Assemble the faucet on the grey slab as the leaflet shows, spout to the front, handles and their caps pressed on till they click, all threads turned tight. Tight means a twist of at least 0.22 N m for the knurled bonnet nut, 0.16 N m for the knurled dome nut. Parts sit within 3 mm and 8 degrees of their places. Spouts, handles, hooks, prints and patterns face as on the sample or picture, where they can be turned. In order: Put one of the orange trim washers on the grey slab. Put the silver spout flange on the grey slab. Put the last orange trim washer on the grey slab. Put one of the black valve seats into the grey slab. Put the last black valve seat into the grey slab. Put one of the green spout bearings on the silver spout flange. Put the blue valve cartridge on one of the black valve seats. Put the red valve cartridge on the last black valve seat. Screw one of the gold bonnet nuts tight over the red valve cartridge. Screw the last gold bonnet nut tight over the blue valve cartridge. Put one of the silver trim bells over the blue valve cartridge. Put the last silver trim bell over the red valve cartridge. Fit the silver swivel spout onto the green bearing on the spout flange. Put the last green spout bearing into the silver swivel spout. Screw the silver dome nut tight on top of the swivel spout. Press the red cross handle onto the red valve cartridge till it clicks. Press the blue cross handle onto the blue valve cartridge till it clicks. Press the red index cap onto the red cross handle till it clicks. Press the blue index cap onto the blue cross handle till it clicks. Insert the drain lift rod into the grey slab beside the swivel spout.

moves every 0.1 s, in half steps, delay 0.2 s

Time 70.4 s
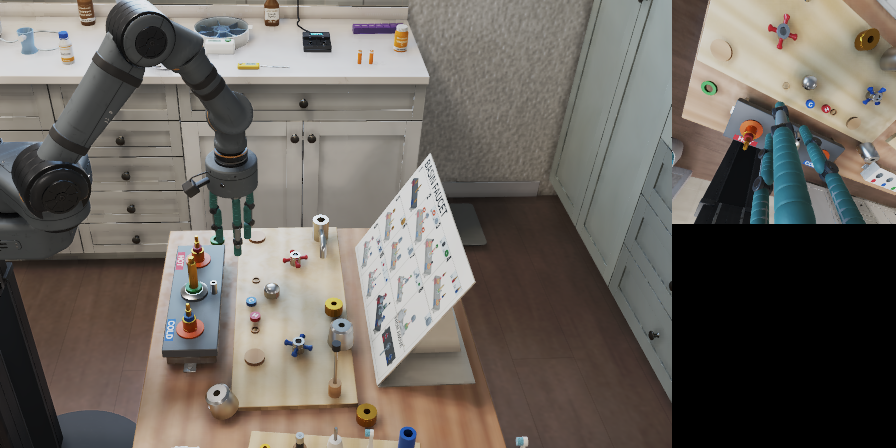C537 R452740551499600501598501479052e420619531

R595534465500454496500
R595534465500456496500
R594532464499456498500
R595532465499454498500
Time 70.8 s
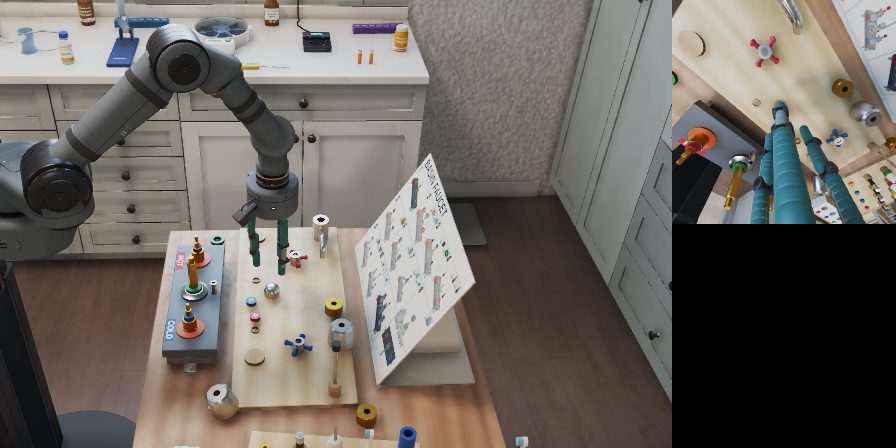C537 R472747544499600500599501513052e434629528

R595534465501454497500
R592532467500456496500
R574526473500464496500
R556520481499472498500
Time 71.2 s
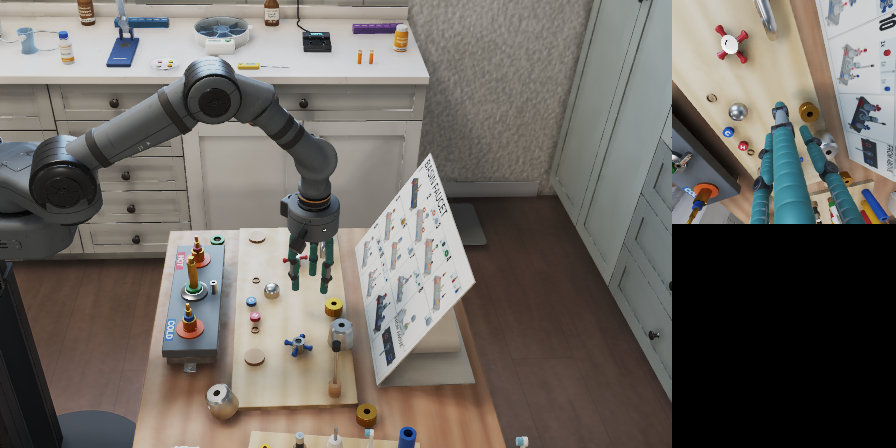C537 R492754536499600501589501545052e448641526

R533514489499484498500
R512508498
R503504501
hold
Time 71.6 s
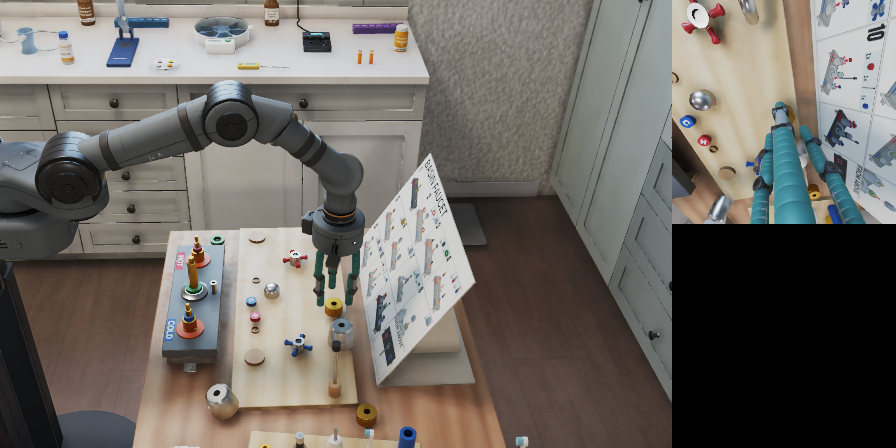C537 R502758533499600500580501560052e455651524

hold
hold
hold
R499518503
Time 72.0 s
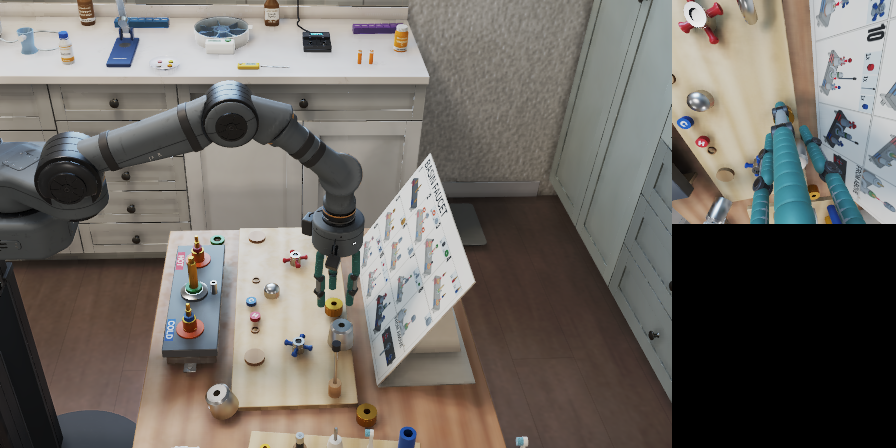C537 R503758533500600500580500559052e455651524

R500536504
R500540504
R501532502
R500516500499498498500
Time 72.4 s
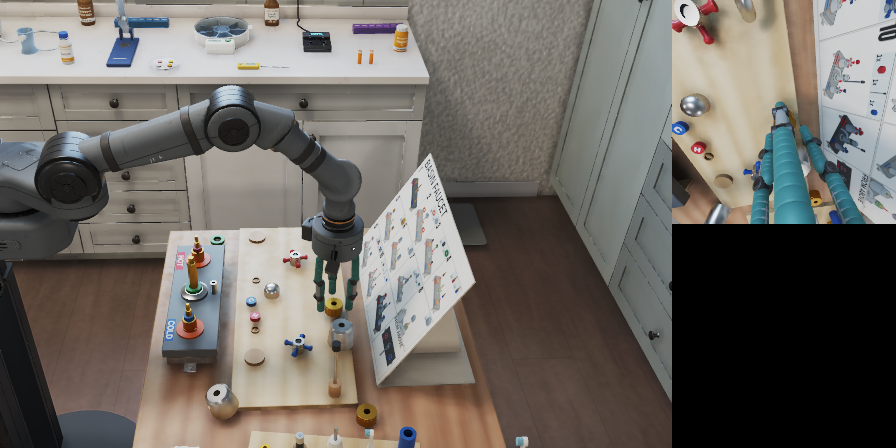C537 R502763534499600500580500559052e456654525

R499504498499498498476
R500498500500500500500
R500500500500504500500
R502502499500502500500
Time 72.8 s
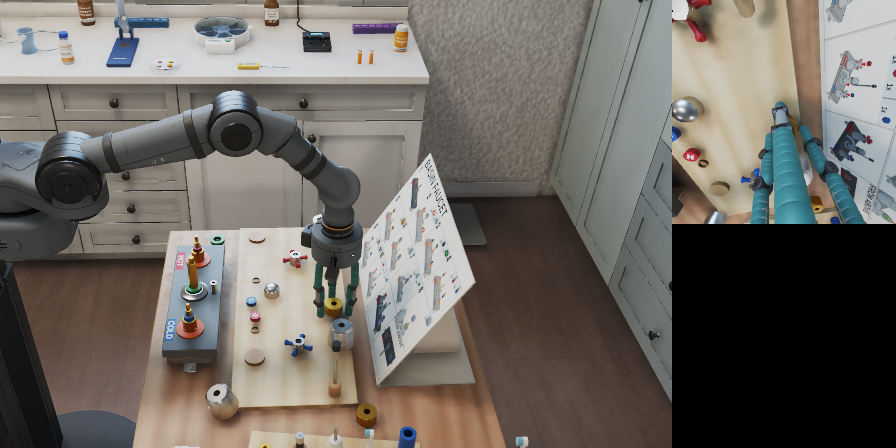C537 R502766534500600500580500560051e457656525

R500500500
R500500500500498500500
hold
hold
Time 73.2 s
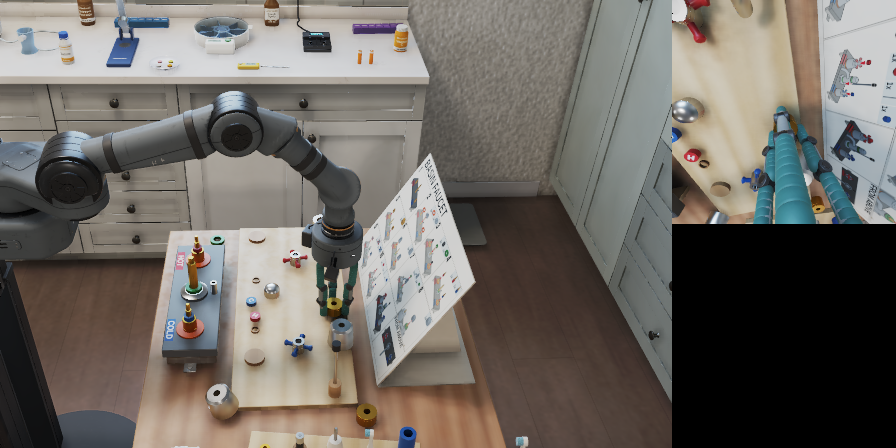C537 R502766534500600500581500559036e457657525

R489482504500498500500e487482498
R473464508500496500500e476462497
R443454520500492500500e461442503
R418456529501488502500
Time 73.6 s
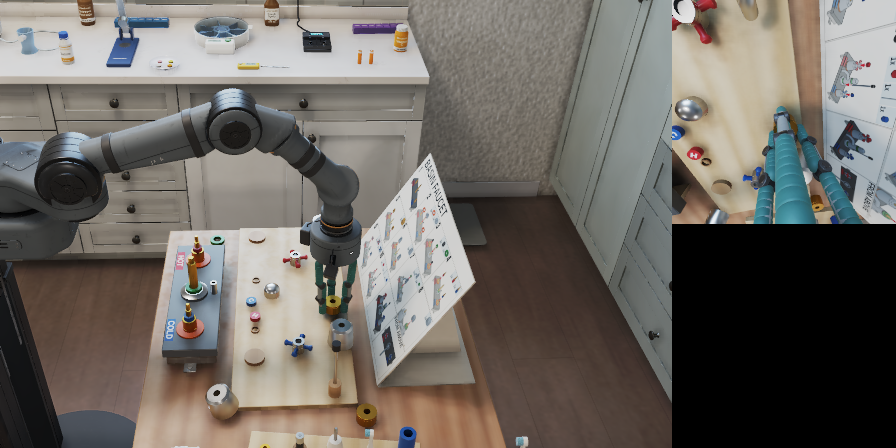C537 R501764534500600500580500560036e456655525

R405458535501486502500
R400460535501486502500
R400462535499486503500
R401462536499486503500
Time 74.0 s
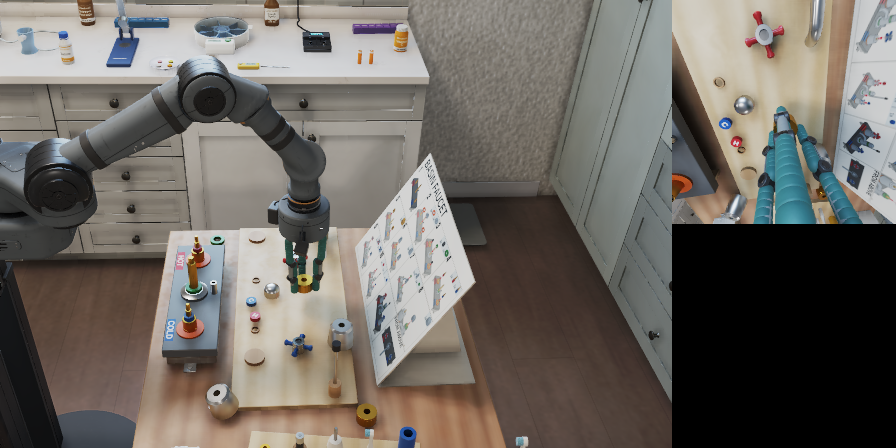C537 R484754540501600500574499567036e445641526

R401460536500486504500
R401460536500486504500
R401460536501486502500
R401462536501486502500
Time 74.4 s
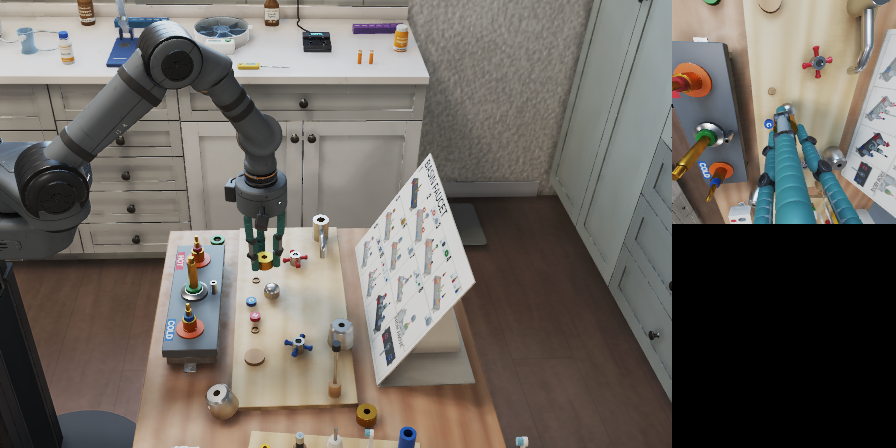C537 R463746548501600500567499575036e431628530

R401460536499486503500
R403462535500486504500
R415470531500486504500
R429480525499488503500
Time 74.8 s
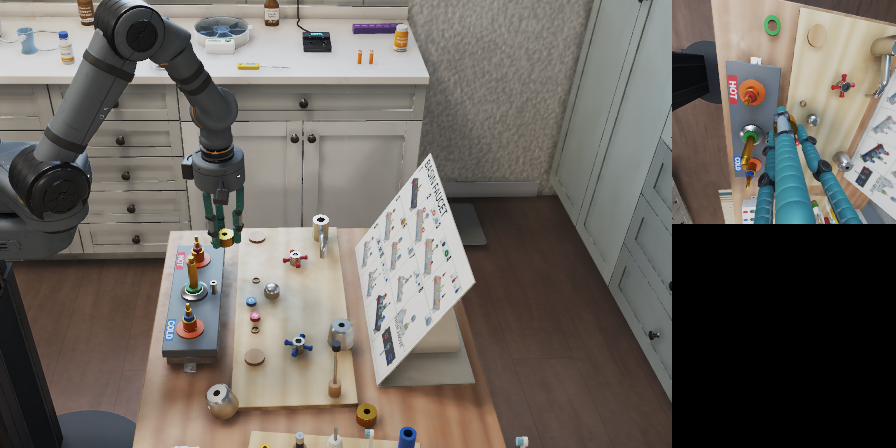C537 R442737555502600500558499581036e416618532

R452502517499492503500
R475522512
R491522505e503514510
hold
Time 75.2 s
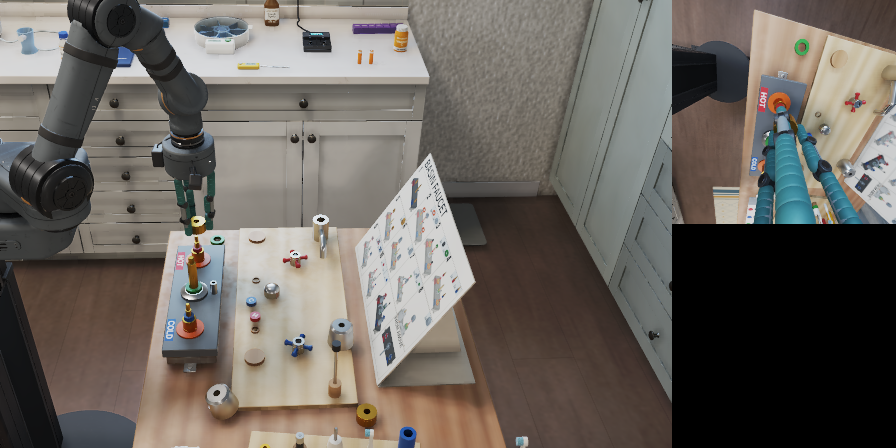C537 R428735559501600500552500585036e406613534

hold
hold
R501514502
R501528502
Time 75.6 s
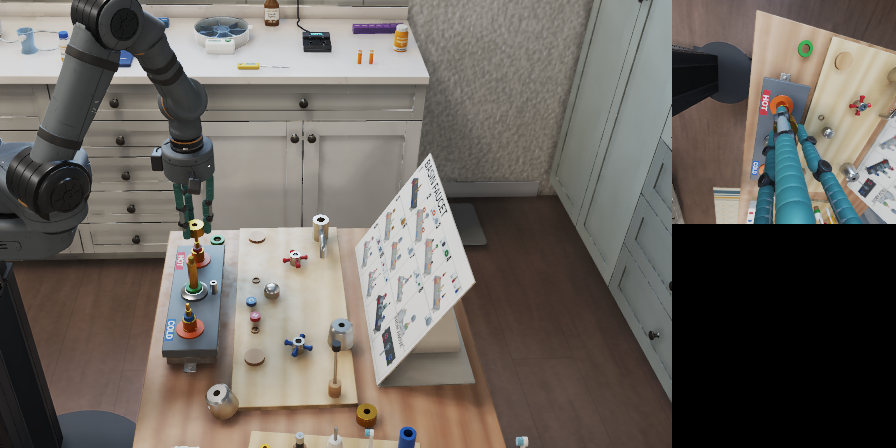C537 R428737560500600500552500585036e407615535

R501538502
R500542500
R499536498
R499526498
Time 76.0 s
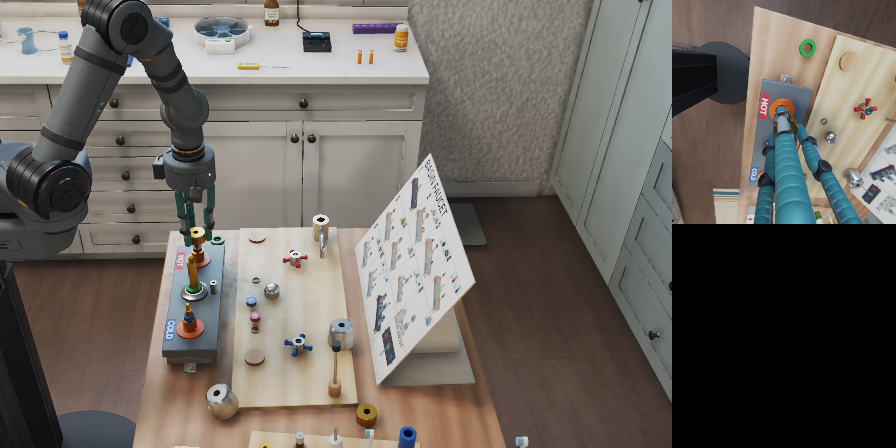C537 R428744560500600500552501585036e409618538

R500520500
R500516500
R500510500
hold
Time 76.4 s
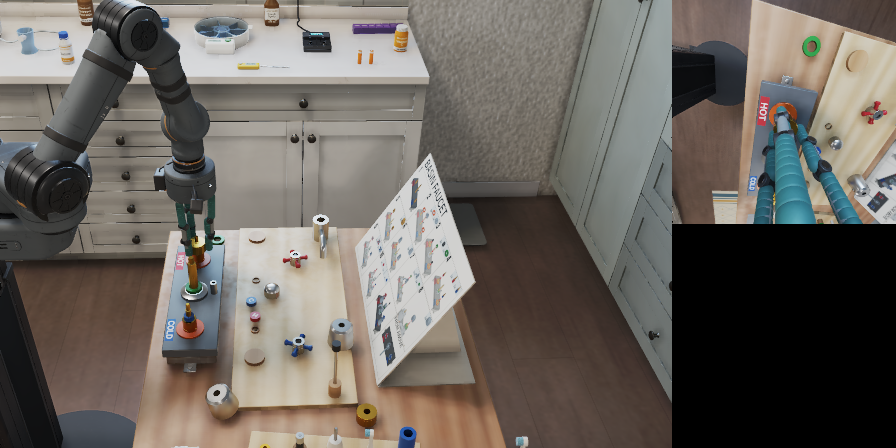C537 R428750560500600500552500585036e412622541

hold
R500502500500544500504
R500504500500588500500
R500504500500606500500
R500504500500606500500e491506491
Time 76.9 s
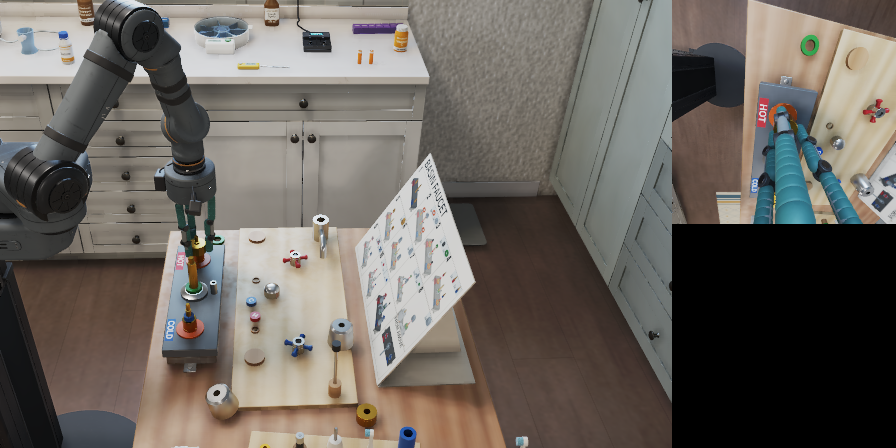C537 R428750560500600500562500579036e413622542

R500504500500608500500
R500504500500608500500
R500504500500608500500
R500504500500608500500
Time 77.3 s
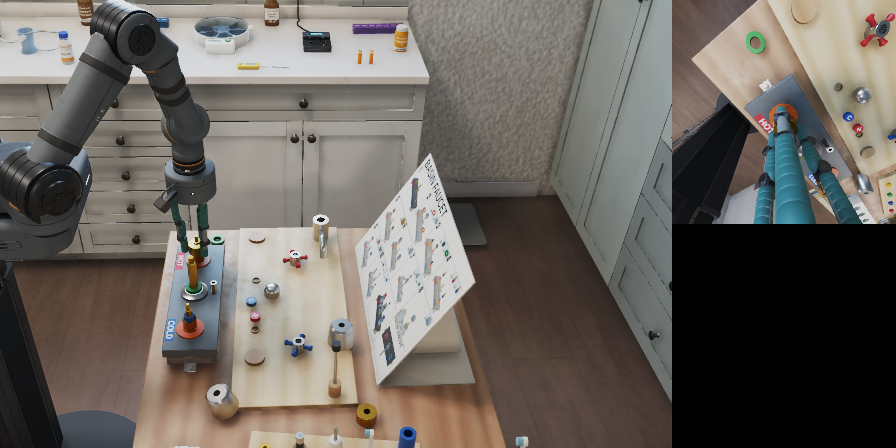C537 R428750560500600500599500512036e411624540

R500504500500608500500
R500504500500608500500e488510491
R500504500500608500500
R500504500500608500500
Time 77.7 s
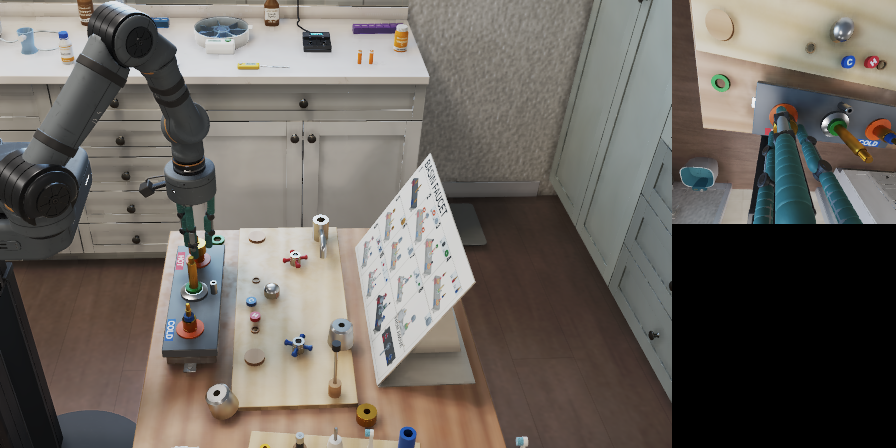C537 R428750560500600500579500438036e410624539

R500504500500608500500
R500504500500608500500
R500504500500608500500
R500504500500608500500
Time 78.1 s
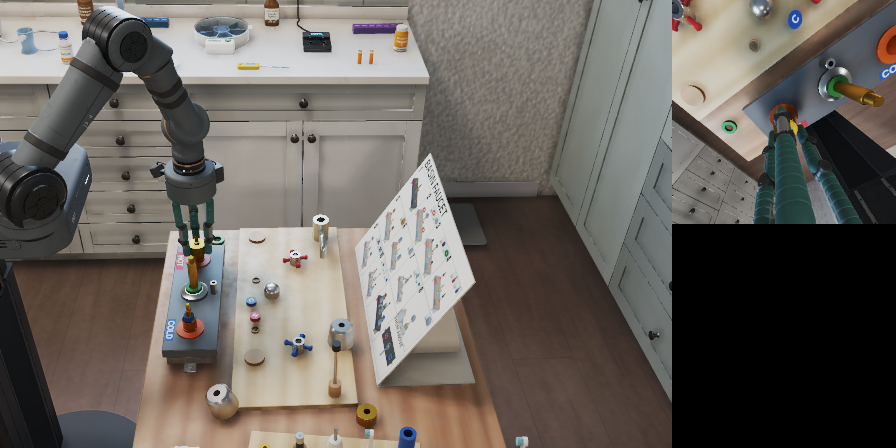C537 R428750560500600500511500401036e408626538

R500504500500608500500
R500504500500608500500
R500504500500608500500
R500504500500608500500e486510492
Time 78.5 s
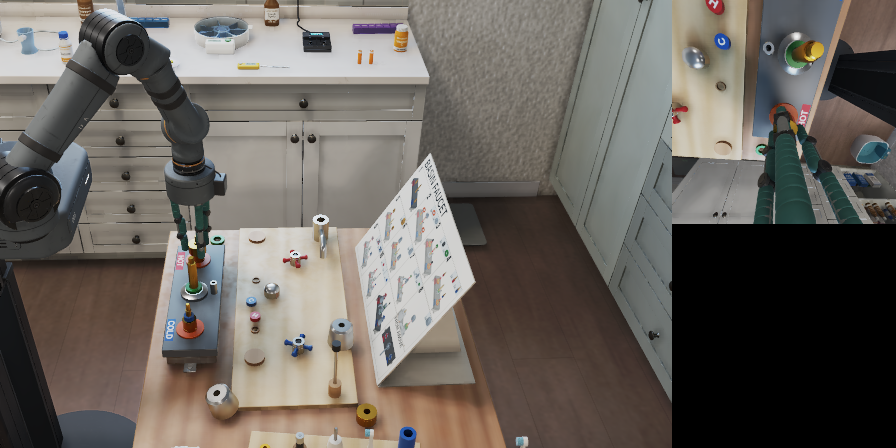C537 R428750560500600500437500422036e407627537

R500504500500608500500
R500504500500608500500
R500504500500608500500
R500504500500602500510
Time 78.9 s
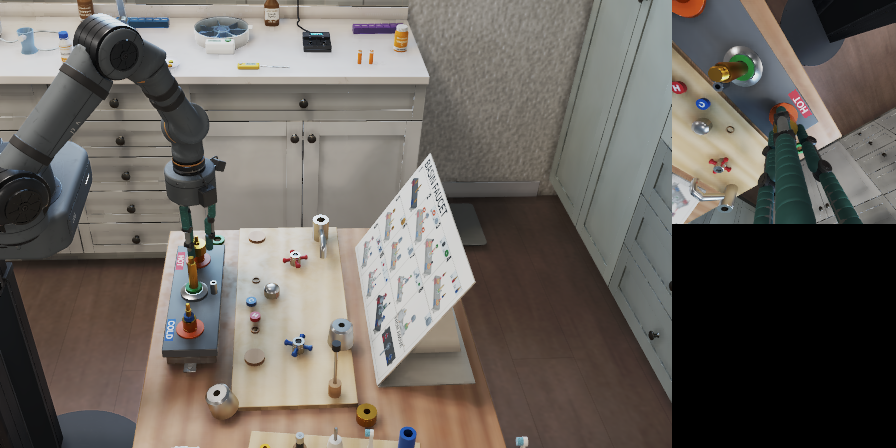C537 R428750560500600500401500489036e405628535

R500504500500568500507
R500504500500524500500
R500500500500464500500
R500498500500414500500
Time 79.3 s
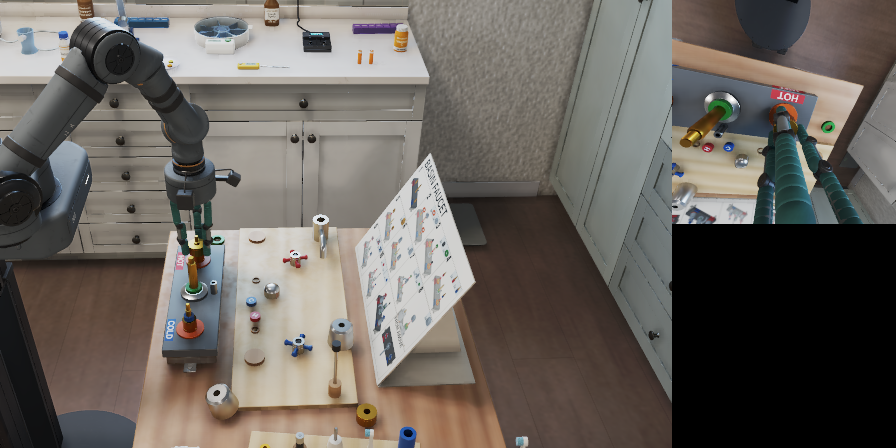C537 R428751560500600500416500554040e404630535

R500500500500392500500
R500500500500388500500e506496503
R500500500500386500500
R499500498500386500500
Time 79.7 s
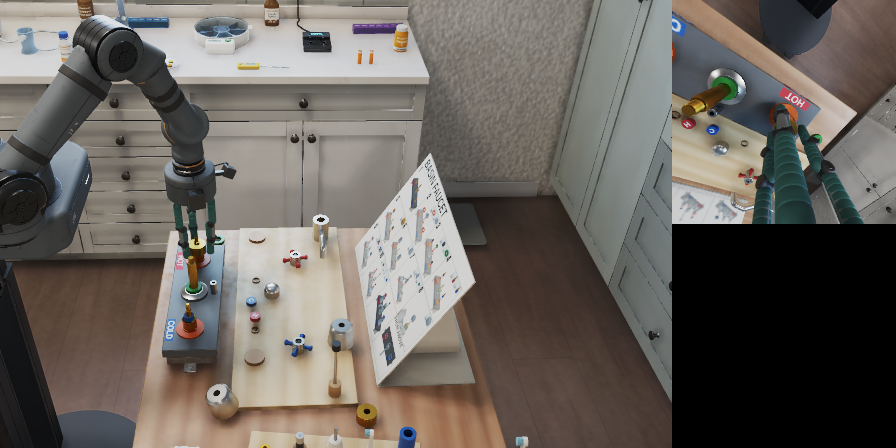C537 R428751560500600500400500508043e405628536

R500500500500388500500
R501500502500388500500
R500500500500388500500
R500500500500388500500
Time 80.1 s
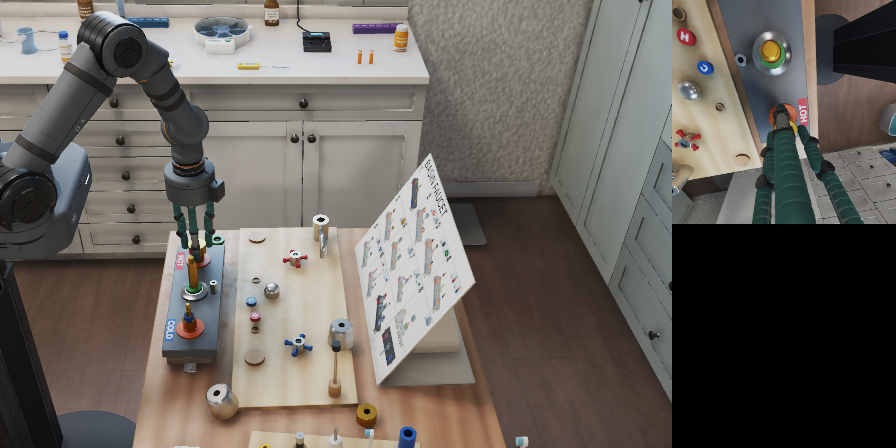C537 R428751560500600500428500431043e407627537

R500500500500388500500
R500500500500388500500e504496503
R500500500500388500500
R500500500500386500500
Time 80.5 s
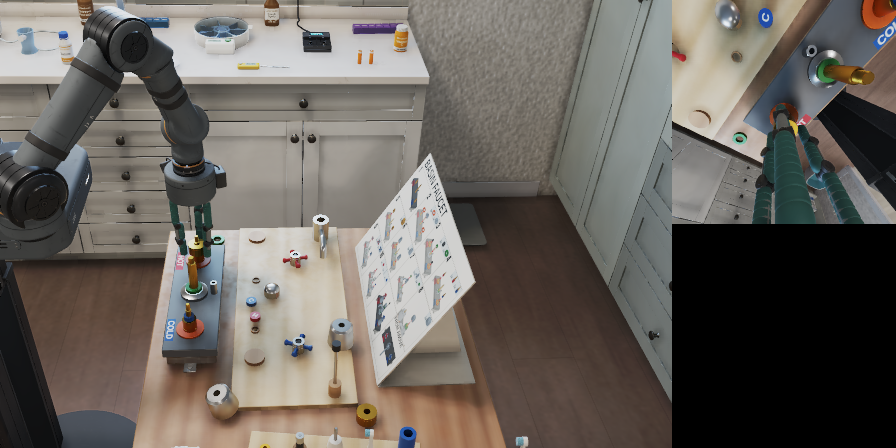C537 R428751560500600500502500400043e409625538

R500500500499386498500
R500500500499388498500
R500500500498388501500
R500500500498388501500
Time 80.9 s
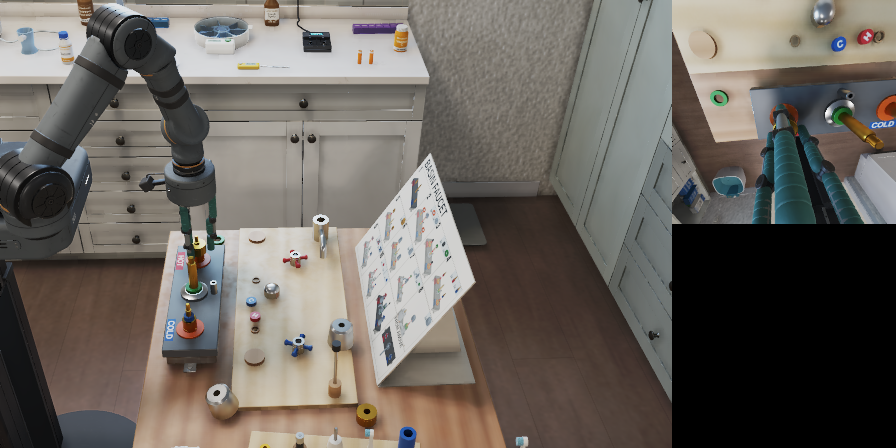C537 R428751560500600501576500435043e410625539

R500500500500388500500e505498504
R500500500500388500500
R499500498500388500500
R500500500500386500500
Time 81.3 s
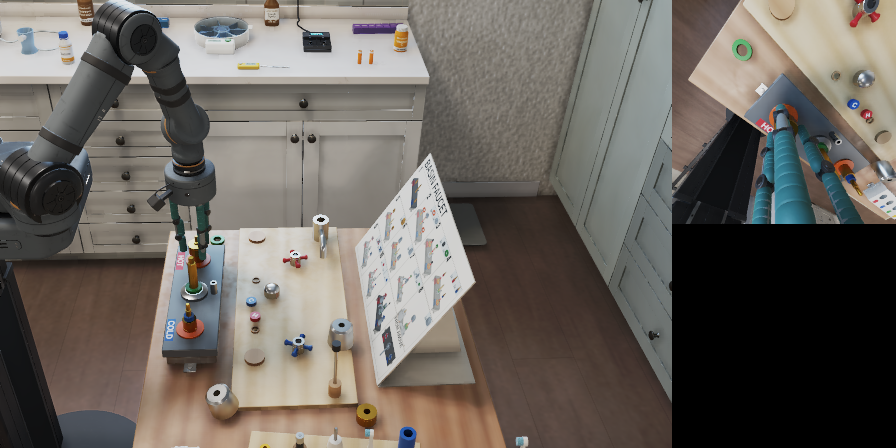C537 R428751560500600500599500512043e412623541

R501500502500386500500
R500500500499388498500e500500504
R500500500499388498500
R499500498500388500500
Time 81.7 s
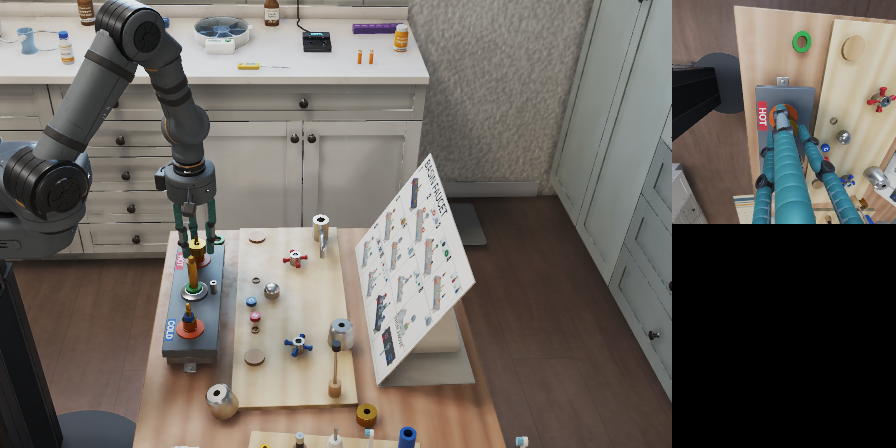C537 R428751560500600500557500582043e413623542

R500500500500388500500
R501500502500394500500
R500500500500432500500
hold
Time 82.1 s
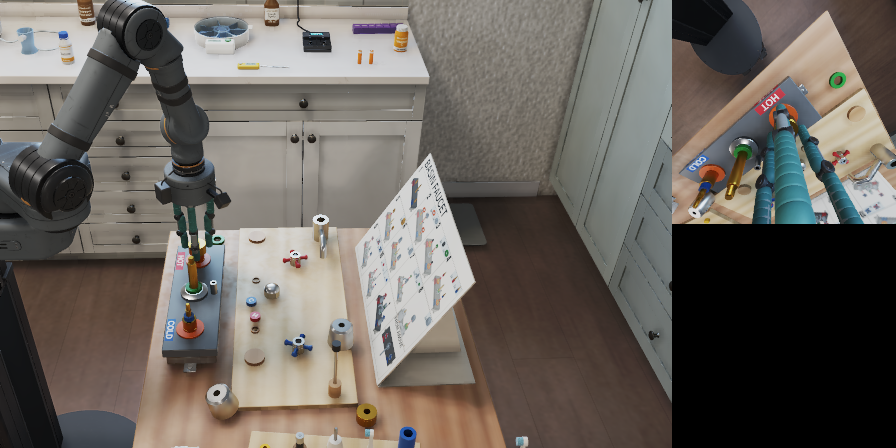C537 R428751560500600501478499598043e414622543

hold
hold
R500500500500496500488
R500500500500500500500
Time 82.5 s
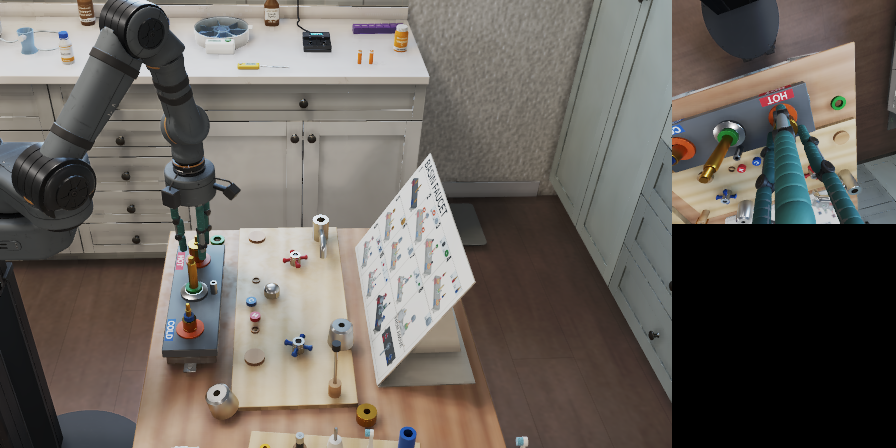C537 R428751560500600501450499587043e415622543

R500500500500542500500e494502497
R500500500500586500500
R500500500500608500500
R500500500498612501494e494504497
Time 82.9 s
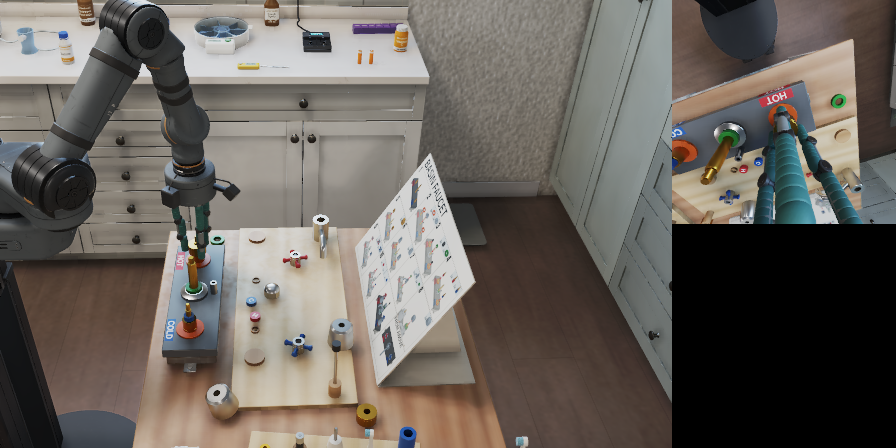C537 R428751560500600501460499592036e414622543

R500500500498614501500
R500500500500614500500
R500500500500614500500
R500500500500612500500
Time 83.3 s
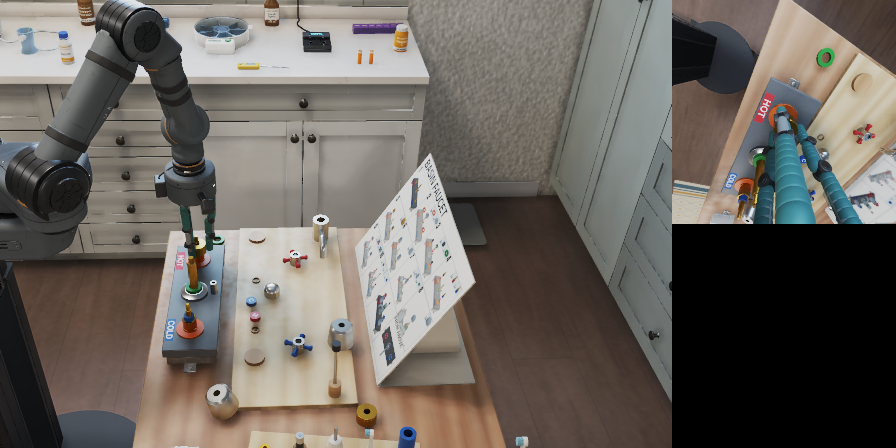C537 R428751560500600500539500592036e413623542

R500500500500612500500
R500500500500614500500e491506491
R500500500500614500500
R500500500500612500500
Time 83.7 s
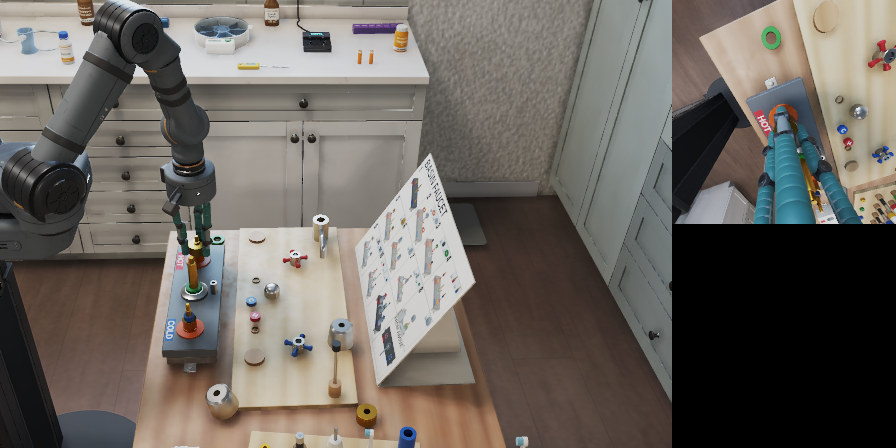C537 R428751560500600500594500533036e412623541

R500500500500612500500
R500500500500614500500
R500500500500614500500
R500500500500612500500
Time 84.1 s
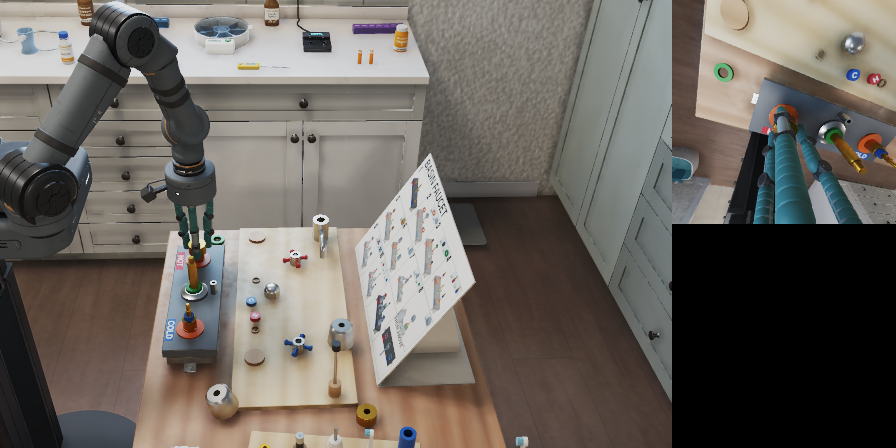C537 R428751560500600500588500452036e411624540

R500500500500612500500e487510489
R500500500500612500500
R500500500500612500500
R500500500500614500500
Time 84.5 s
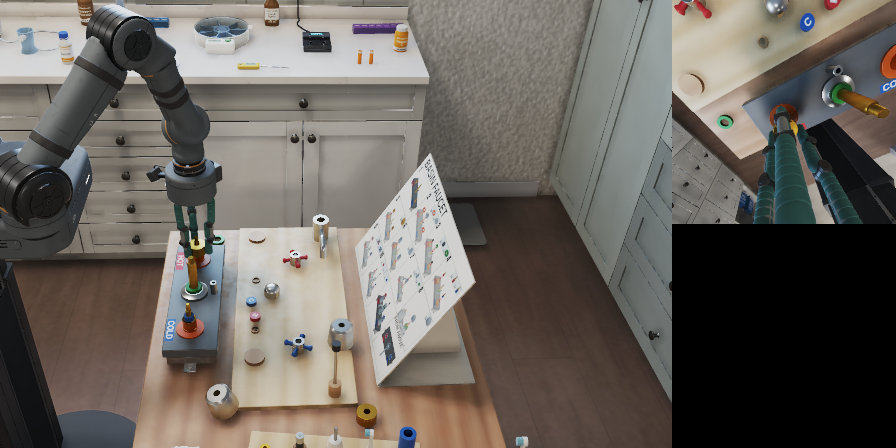C537 R428751560500600500523500403036e409626538

R500500500500614500500
R500500500500612500500
R500500500500612500500
R500500500500612500500
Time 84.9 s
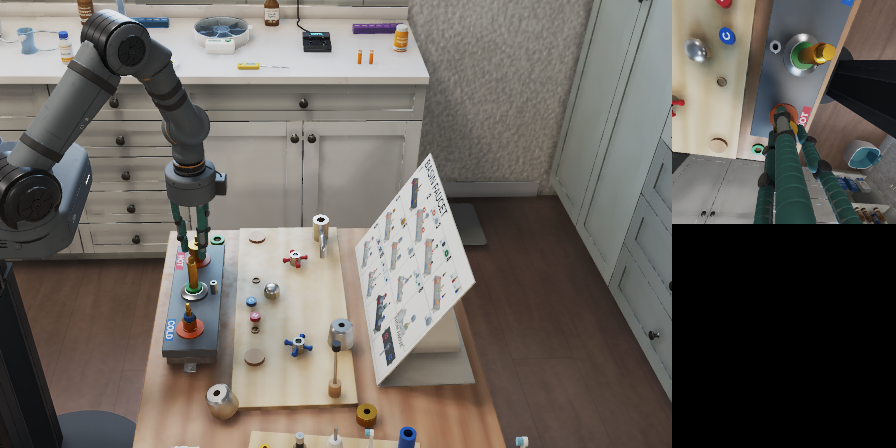C537 R428751560500600500443500418036e408627537

R500500500500614500500e486512492
R500500500500614500500
R500500500500612500500
R500500500500606500510
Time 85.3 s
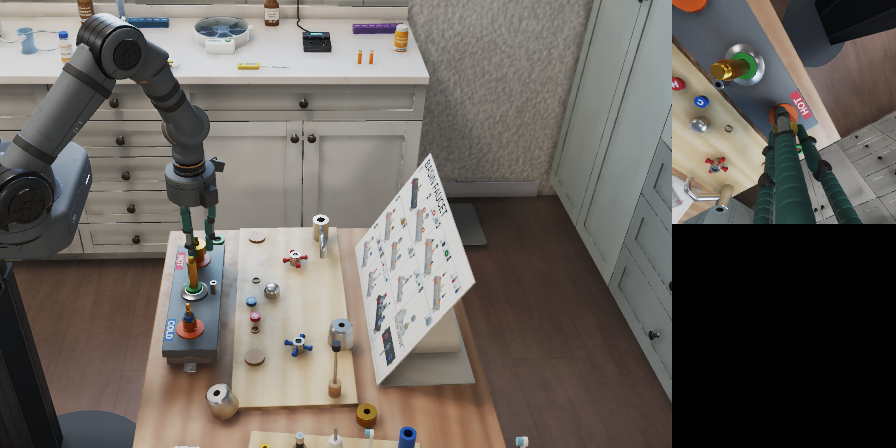C537 R428751560500600500401500487036e405628536

R500500500500570500507
R500500500500524500500
R500500500500462500500
R500500500500412500500
